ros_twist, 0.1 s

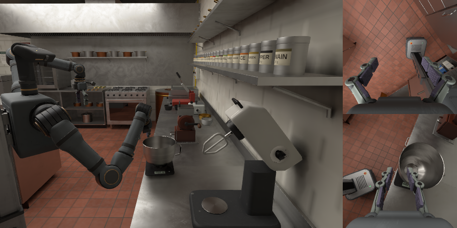R 520 -169 1141, 36 53 -77, 90 -42 13, 38. L 402 337 1263, 0 0 -100, 0 -100 0, 106. Camera -146 -1065 1546, 68 69 -25, 71 -70 0

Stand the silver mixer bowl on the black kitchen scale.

finished: true
